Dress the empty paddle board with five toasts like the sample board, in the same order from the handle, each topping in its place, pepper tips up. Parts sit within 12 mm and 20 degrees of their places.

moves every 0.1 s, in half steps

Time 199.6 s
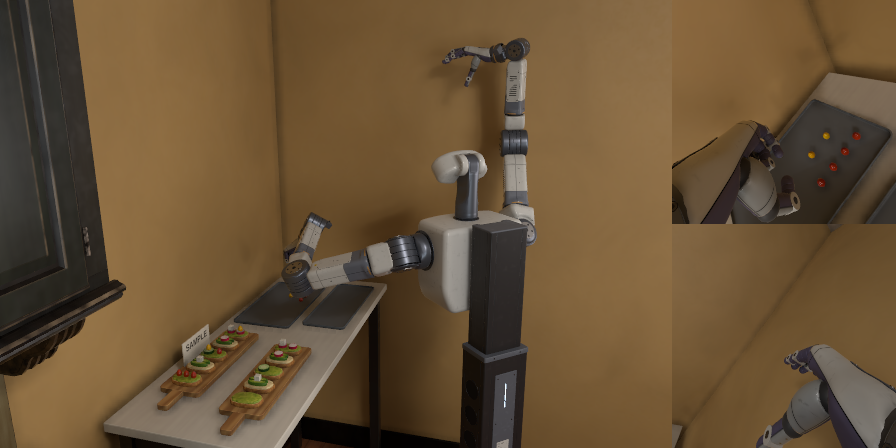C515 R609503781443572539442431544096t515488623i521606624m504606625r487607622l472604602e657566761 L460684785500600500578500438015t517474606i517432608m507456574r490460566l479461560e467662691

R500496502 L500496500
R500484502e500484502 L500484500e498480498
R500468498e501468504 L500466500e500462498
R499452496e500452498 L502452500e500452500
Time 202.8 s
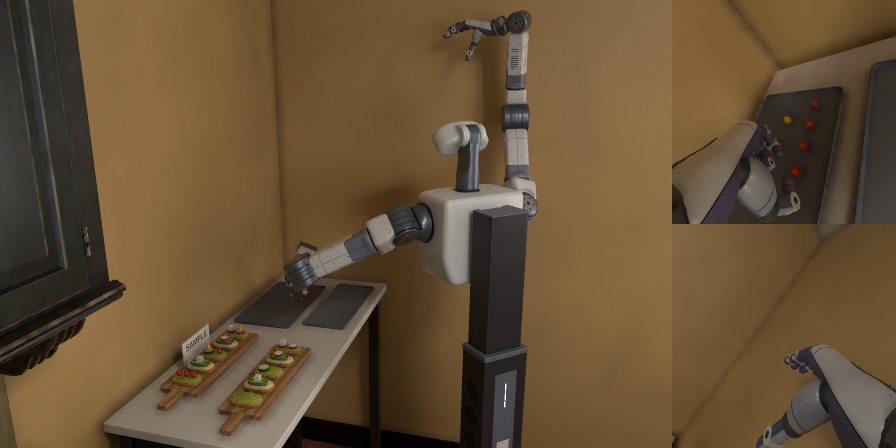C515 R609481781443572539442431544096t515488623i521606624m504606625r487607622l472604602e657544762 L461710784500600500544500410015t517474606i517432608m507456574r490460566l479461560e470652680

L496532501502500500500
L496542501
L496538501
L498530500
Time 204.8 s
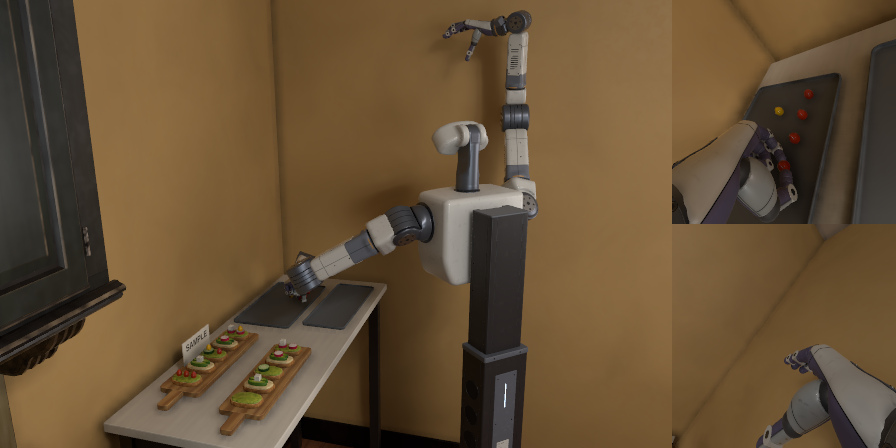C515 R609481781443572539442431544096t515488623i521606624m504606625r487607622l472604602e657544762 L461718785500600500544500410003t518467606i518441608m507456568r490460560l479460554e471655680

L500456498
L499432494
L497410484500496500500m500499499r500499499l500499499
L492408451500494500500
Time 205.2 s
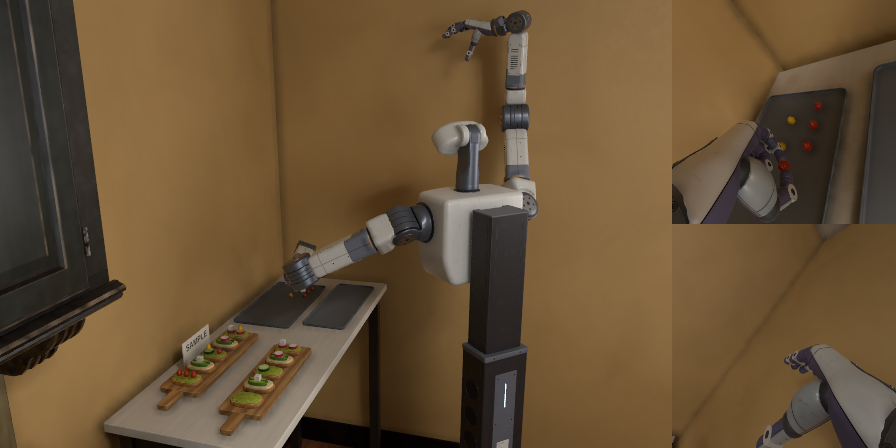C515 R609481781443572539442431544096t515488623i521606624m504606625r487607622l472604602e657544762 L460708784500600501544501410003t518467606i518441608m507456565r490459559l479460553e469650678

L484422413500492500500
L479454382498492500500r500499499e475418391
L476482368500492498500e485408381
L476500360500492498500
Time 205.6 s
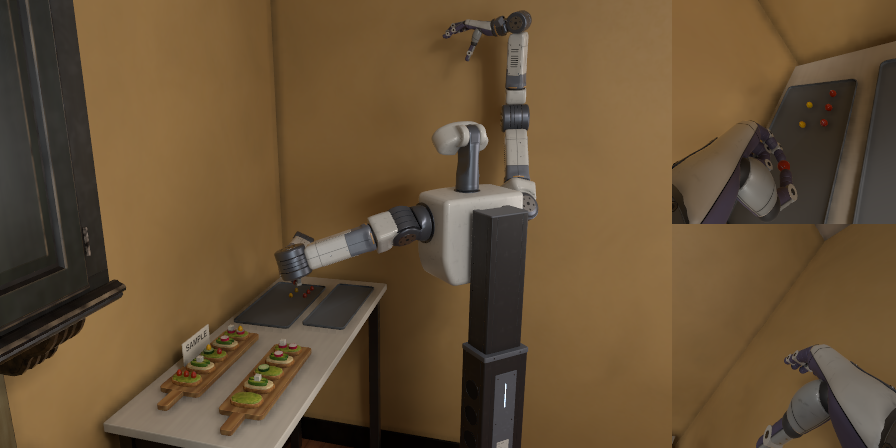C515 R609481781443572539442431544096t515488623i521606624m504606625r487607622l472604602e657544762 L456695762499600501550501413003t518467606i518441608m507455565r490458558l479459552e464635658

L477502362500492498500
L475500362500492498500
L475500362500492498500
L474500360498492500500
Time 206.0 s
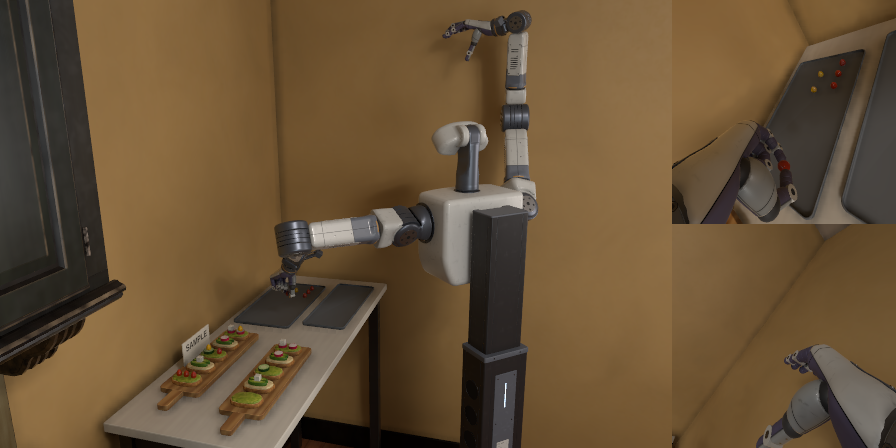C515 R609481781443572539442431544096t515488623i521606624m504606625r487607622l472604602e657544762 L451695735500600501554501416003t518467606i518441608m507455565r490458558l479459552e467610639

L474500360498492500500
L475500362500492500500
L475500362500492498500
L474502360500492498500
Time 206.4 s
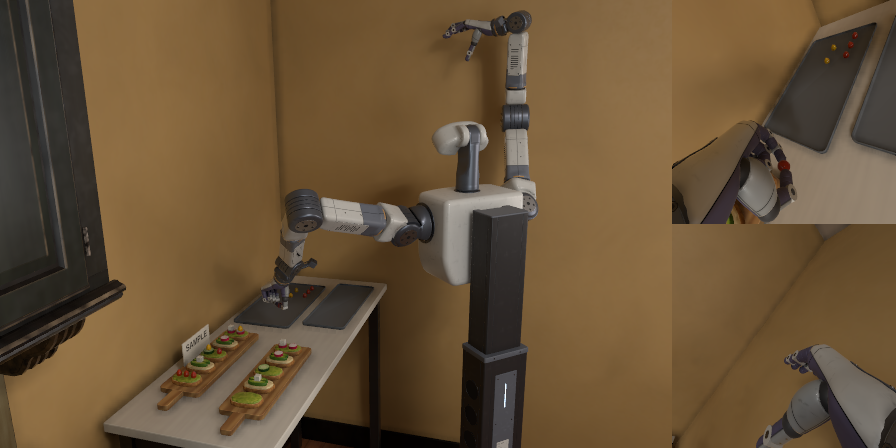C515 R609481781443572539442431544096t515488623i521606624m504606625r487607622l472604602e657544762 L446695707500600501559501419003t518467606i518441608m507455565r490458558l479459552e476590629

L474502360500490500500
L477502362500490500500
L476502360498492500500
L474502358498492500500
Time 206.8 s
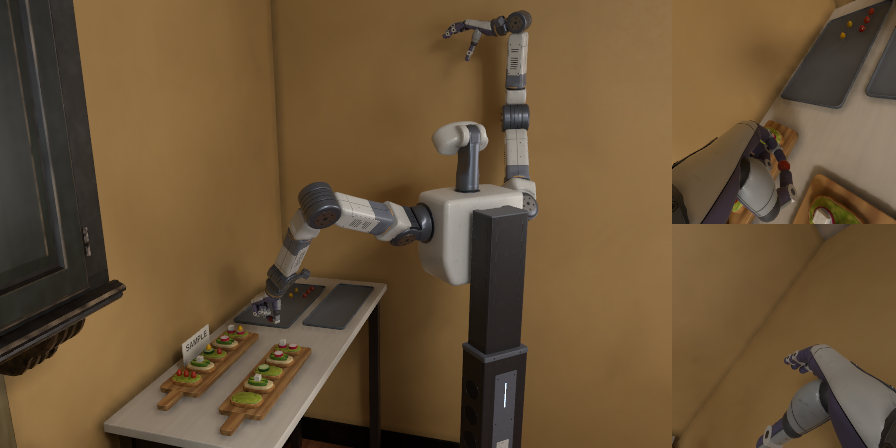C515 R609481781443572539442431544096t515488623i521606624m504606625r487607622l472604602e657544762 L441695679500600501564501423003t518467606i518441608m507455565r490458558l479459552e487585617

L475502362498492500500
L474500360500492498500
L474500360500492498500
L474500360500492500500
